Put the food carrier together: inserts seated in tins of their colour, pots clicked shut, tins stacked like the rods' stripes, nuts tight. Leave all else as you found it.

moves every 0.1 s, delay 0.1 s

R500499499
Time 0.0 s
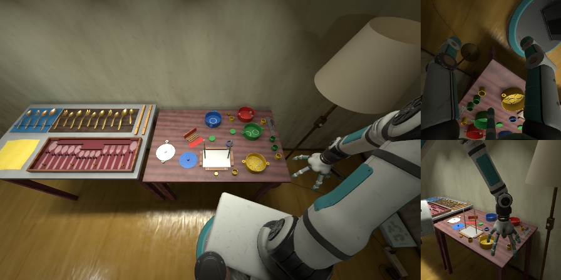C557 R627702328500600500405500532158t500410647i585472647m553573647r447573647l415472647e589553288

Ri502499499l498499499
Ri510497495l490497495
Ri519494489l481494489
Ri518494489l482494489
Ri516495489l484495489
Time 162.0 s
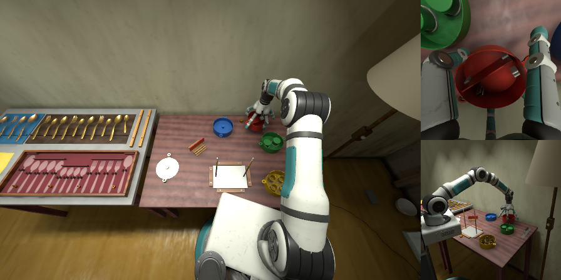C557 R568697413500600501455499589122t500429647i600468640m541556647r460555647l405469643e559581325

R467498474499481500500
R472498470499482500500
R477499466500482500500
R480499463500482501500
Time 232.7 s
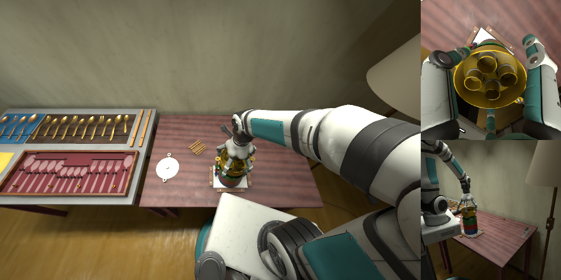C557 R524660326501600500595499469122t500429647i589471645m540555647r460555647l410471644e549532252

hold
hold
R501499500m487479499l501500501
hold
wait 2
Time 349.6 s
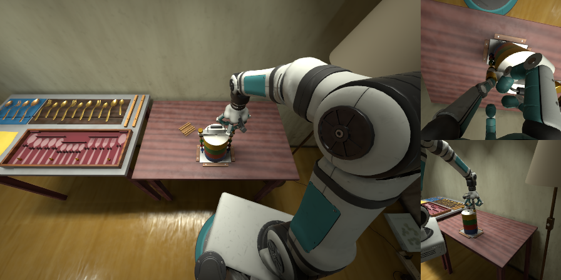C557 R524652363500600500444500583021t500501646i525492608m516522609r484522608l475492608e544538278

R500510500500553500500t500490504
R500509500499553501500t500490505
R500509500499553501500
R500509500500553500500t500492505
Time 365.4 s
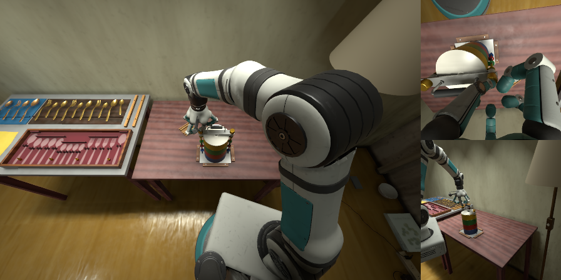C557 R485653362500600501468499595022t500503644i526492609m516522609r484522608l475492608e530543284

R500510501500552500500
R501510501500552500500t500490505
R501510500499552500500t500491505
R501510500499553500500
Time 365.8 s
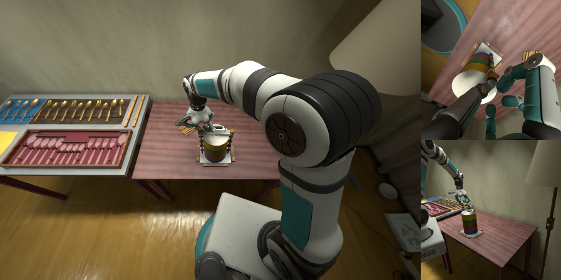C557 R485653362500600501544499590023t500504645i526492609m516522609r484522608l475492608e530543284

R502510500499553500500t500490505
R502510500500552500500t500483508
R503510500500552500500t500482508
R503510500499553500500t500484507
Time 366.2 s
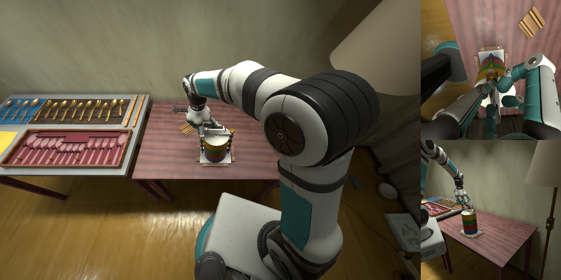C557 R484653362500600501595500532023t500504645i526492609m516522609r484522608l475492608e530543284

R503510500499553500500t500484507
R502510499500552500500t500486506
R502510499500548500500t500484507
R502509498499541500500t500484508
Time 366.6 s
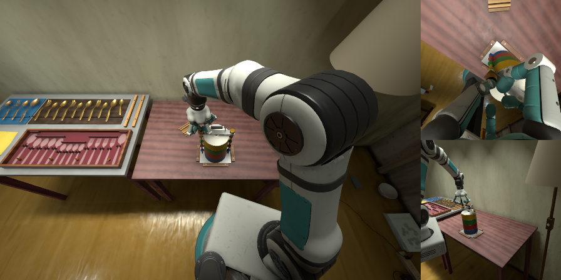C557 R484653363500600501590500456023t500504644i526492609m516522609r484522608l475492608e530543284

R502509498499528500500t500485508
R502509498500513500500t500485508m500501500
hold
Rt500484509
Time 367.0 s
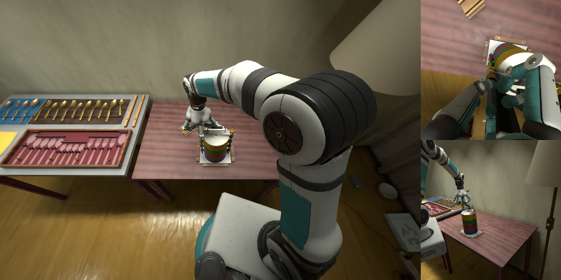C557 R485653363500600501571500430023t500504643i526492609m516522608r484522608l475492608e530543284

hold
R501503498t500483509
R501495498t500481510
R501491498500489500500t500481509
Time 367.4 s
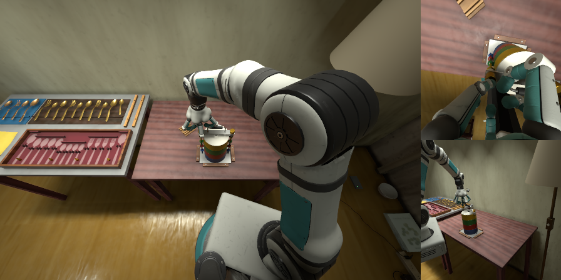C557 R485652362500600500571500429022t500497648i526492609m516522608r484522608l475492608e530543283

R501494499500468500500t500485506
R501498499500455500500t500500499
R501498499500451501500t500512495
R501498499500450500500t500513495
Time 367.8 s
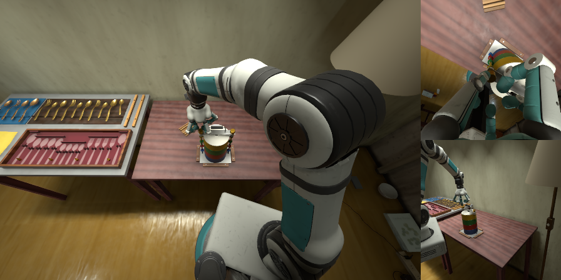C557 R485650362500600500598500483028t500489651i526492609m516522608r484522608l475492608e531542282

R501499499500449500500t500510496
R500500499500449500500t500506497
R501500499500450500500
R501499498500450500500
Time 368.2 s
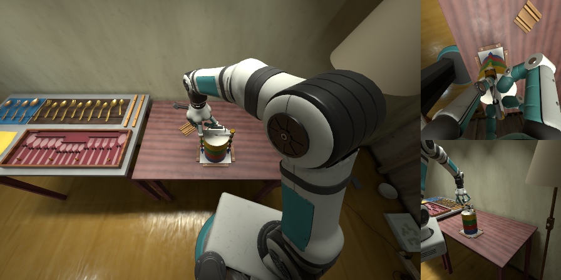C557 R485651362500600500582500557021t500500647i526492609m516522608r484522608l475492608e531543282

R501499498500450500500
R500499499500450500500
R500500499500450500500
R501500499500449500500
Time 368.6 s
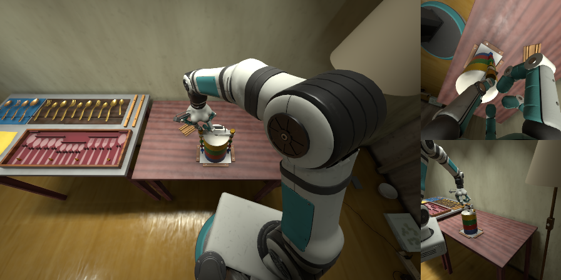C557 R485651362500600500519500598021t500500646i526492609m516522608r484522608l475492608e531543282

R501499499500449500500
R501499499500450500500
R501499498500450500500
R501499498500450500500
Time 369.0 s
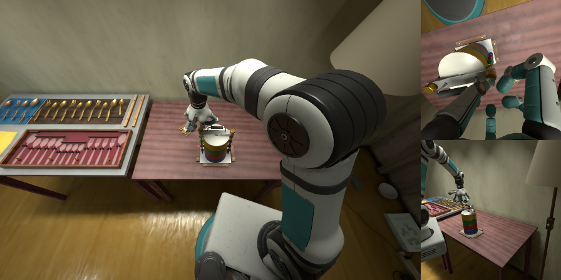C557 R485651362500600500445500583021t500500646i526492609m516522608r484522608l475492608e531542282

R501499499500450500500
R501500499500450500500
R500500499500450500500
R500499499500449500500
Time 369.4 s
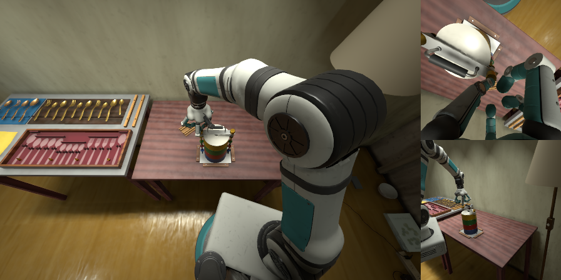C557 R485651362500600500402500521021t500500646i526492609m516522608r484522608l475492608e531543283

R501499499500449500500
R501499498500450500500
R501500498501455500500
R501501499501464500500
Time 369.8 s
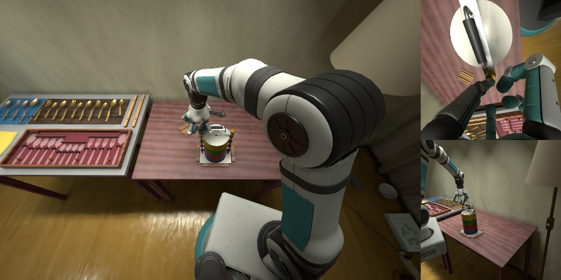C557 R485651362500600500414500449021t500500646i526492609m516522608r484522608l475492608e531543282

R501505499500479500500
R501509500500497500500
R502510500500517500500
R501510498500536500500t500498502
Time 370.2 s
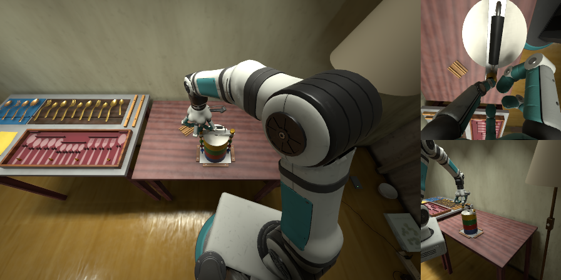C557 R485653363500600501418500443023t500504644i526492609m516522608r484522608l475492608e530543284

R499509497500548500500t500495503
R499509497499552500500t500493504
R499509498499552500500t500494503
R499508499500552500500t500492505
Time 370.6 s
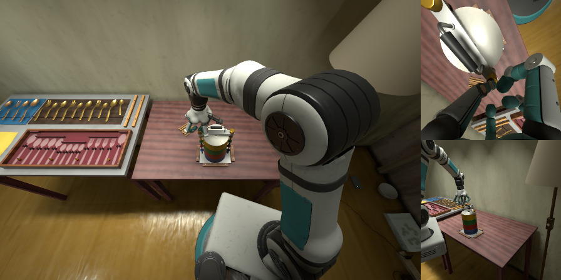C557 R485653362500600500401500513025t500506643i526492609m516522608r484522608l475492608e530543284

R499508499500553500500t500490506
R500508499500553500500t500489506
R501509499500552500500t500488506
R501508500499552500500t500487507
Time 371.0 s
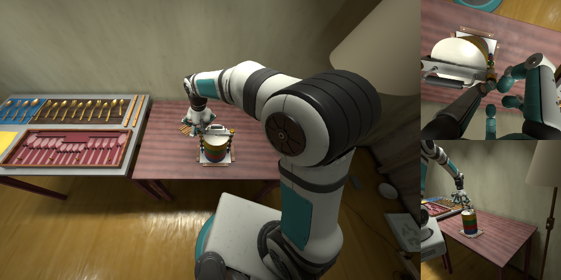C557 R485653362500600501440499580024t500506643i526492609m516522608r484522608l475492608e530543284

R501508500499553500500
R502509499499553500500
R502509498499552500500t500486508
R503508499499552500500t500485508
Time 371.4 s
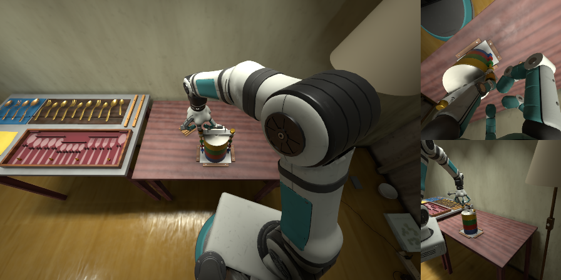C557 R484653362499600501514499599024t500506643i526492609m516522608r484522608l475492608e530543284

R503508499499553500500t500483509
R503509498499553500500t500481510
R503509497499553500500t500481510
R503509497498553500500t500479510
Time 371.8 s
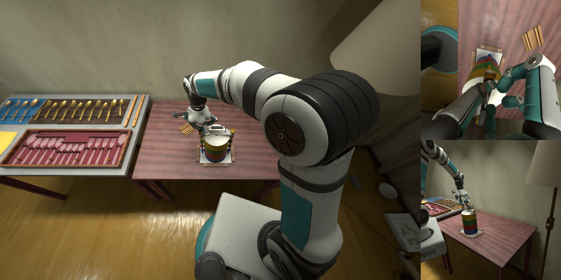C557 R484653363500600502580499560024t500505644i526492609m516522608r484522608l475492608e530543284

R502510496498552500500t500481509
R502510496499552500500t500480509
R502510496499553500500
R501510496499553500500t500479509
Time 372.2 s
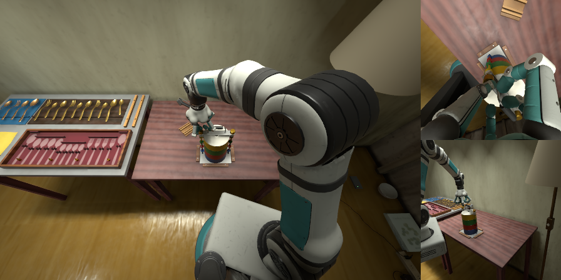C557 R485653363500600501599500485024t500505644i526492609m516522608r484522608l475492608e530543284

R501510495499549500500t500478509
R500510495499541500500t500477510
R500510496499529501500t500476511
R500510496499514501500t500478510
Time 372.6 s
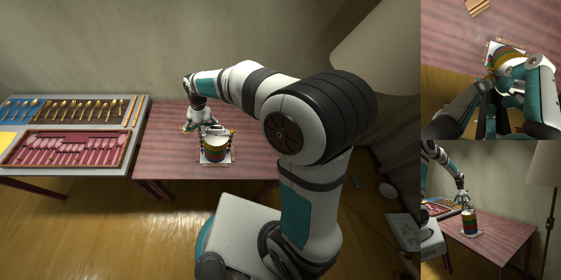C557 R485653363500600501573501432023t500503644i526492609m516522608r484522608l475492608e529543284

R499510496499505500500t500475511
Rt500474511
Rt500474511
hold
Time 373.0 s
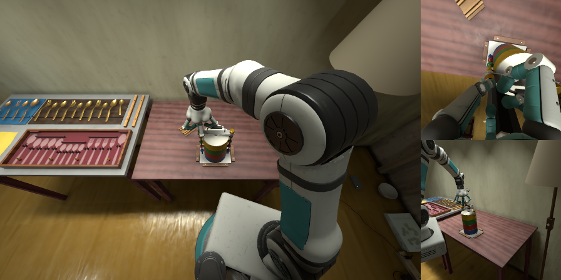C557 R485653363500600501571501429022t500502645i526492609m516522608r484522608l475492608e529543284

Rt500473510
R499511497t500473510
R499503497t500473510
R499494497499498500500t500473511
R499493499500481500500t500474509
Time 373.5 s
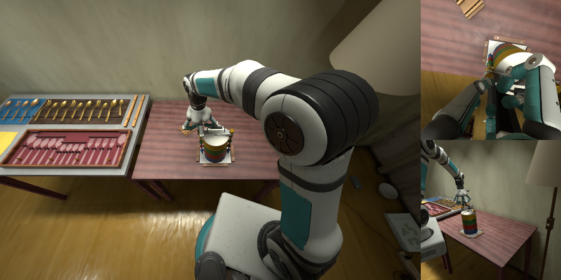C557 R485652363500600500571500430025t500493649i526492609m516522608r484522608l475492608e530543283

R501497499500461500500t500495502
R502498498500452501500t500518494
R502499498500450501500t500524492
R501499499500450500500t500518493
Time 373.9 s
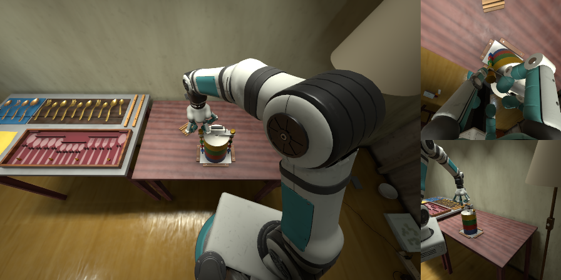C557 R485651362500600500598500481030t500486653i526492609m516522608r484522608l475492608e531542282

R500499499500450500500t500509496
R500499499500450500500
R501499498500449500500
R501500498500449500500
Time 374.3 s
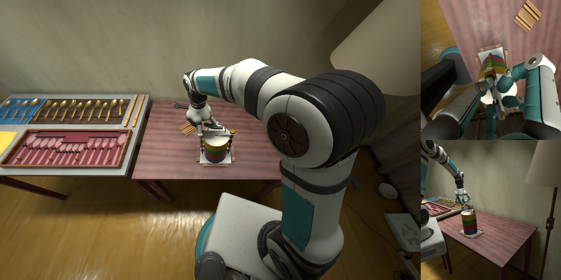C557 R485651362500600500583500555021t500500647i526492609m516522608r484522608l475492608e531543282

R501500498500450500500
R501500499500450500500
R501499499500450500500
R501499498500450500500
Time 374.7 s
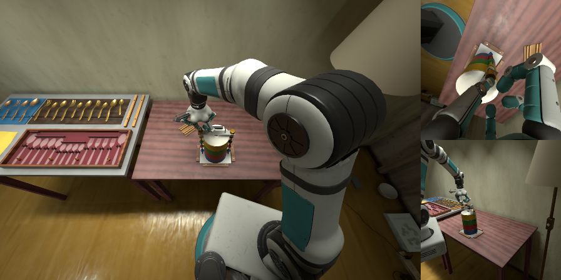C557 R485651362500600500521500598021t500500647i526492609m516522608r484522608l475492608e531543282

R501499498500449500500
R501500498500449500500
R501500499500450500500
R501499499500450500500
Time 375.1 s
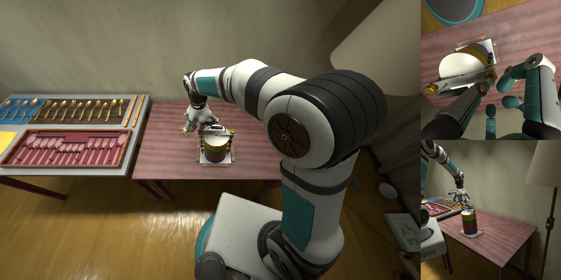C557 R485651362500600500446500584021t500500647i526492609m516522608r484522608l475492608e531542282

R501499498500450500500
R501499498500450500500
R501499499500450500500
R500500499500449500500
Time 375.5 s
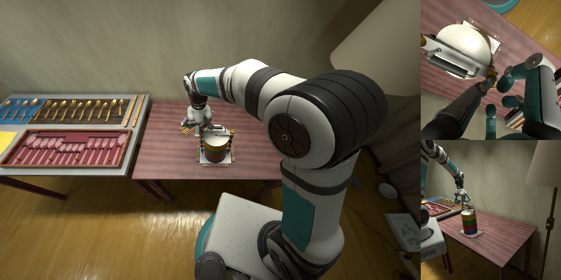C557 R485651362500600500403500523021t500500647i526492609m516522608r484522608l475492608e531542282

R500500498500449500500
R501499498500451500500
R501500499500458500500
R501503499500469500500
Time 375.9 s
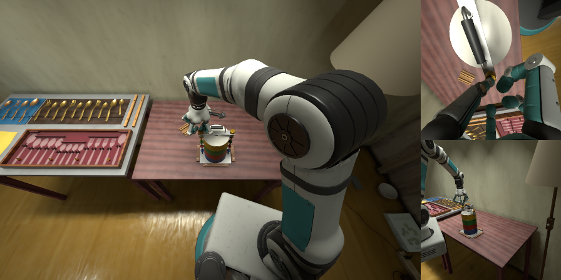C557 R485651361500600500414500450021t500500647i526492609m516522608r484522608l475492608e531542282

R501507499
R502510500500505500500
R501511499500525500500t500499500
R500511497500542500500
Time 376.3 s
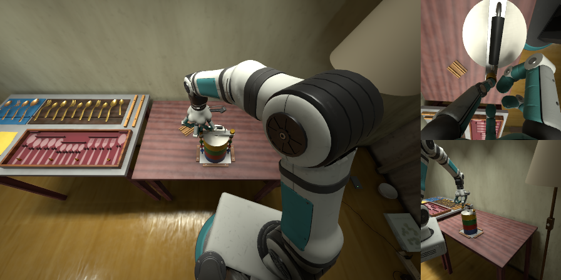C557 R486653362500600500419500441023t500504645i526492609m516522608r484522608l475492608e530543284

R499510497500550500500
R499510497500552500500t500493504
R499509498500553501500
R499509498499553501500
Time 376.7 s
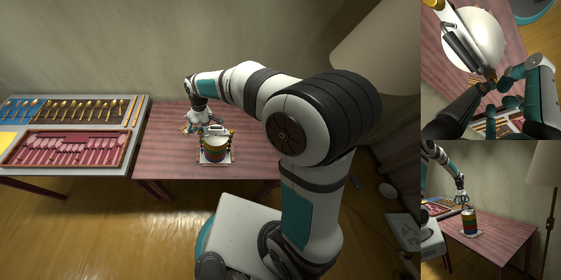C557 R485653362500600501401500511024t500506643i526492609m516522608r484522608l475492608e530543284

R499509499499553500500t500491505
R500509499499553499500t500490506
R500509500500552500500t500489506
R501508500500552500500t500488507
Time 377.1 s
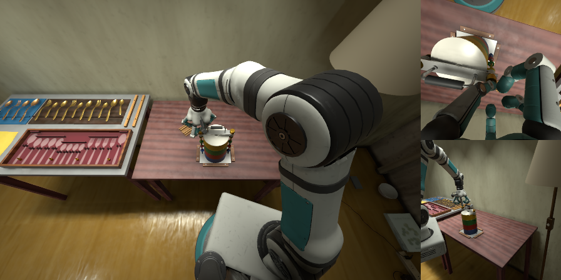C557 R485654362500600500438500578025t500507642i526492609m516522608r484522608l475492608e530543284

R502508500499553500500t500486508
R503509498499553500500
R503509498499553500500t500486508
R503509498499553500500t500485509
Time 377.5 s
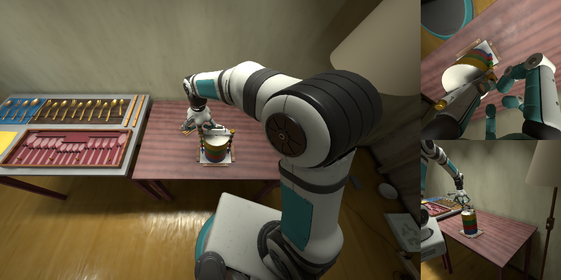C557 R485653362500600501512499599024t500506642i526492609m516522608r484522608l475492608e530543283

R503509498499553500500t500483510
R503509498498552500500t500482510
R503509498498552500500t500480510
R503510497499553500500t500480510
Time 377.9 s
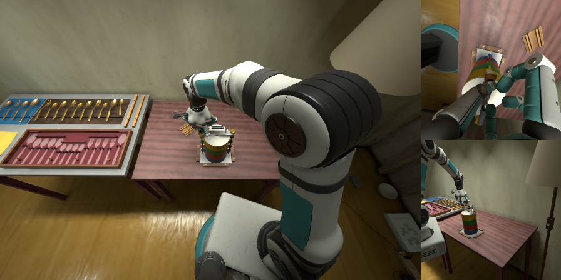C557 R484653362500600501578499562025t500507643i526492609m516522608r484522608l475492608e530543284

R503510496499553500500t500478510
R503510495498553500500t500477511
R502510495498553501500t500477511
R501510495499552501500t500475511
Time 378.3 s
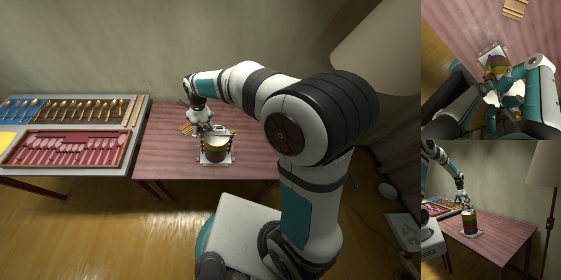C557 R485653363500600501599500488024t500505643i526492609m516522608r484522608l475492608e530543284

R501511495499546500500
R500511495499538500500
R500511495499523500500t500475511
R500511496499509500500t500476511
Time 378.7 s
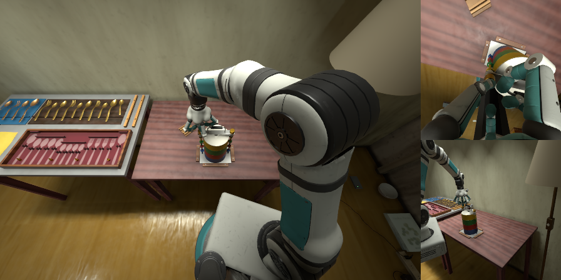C557 R485653363500600501574501432022t500502644i526492609m516522608r484522608l475492608e530543284

R499512496t500475511
Rt500474510
Rt500473510
hold
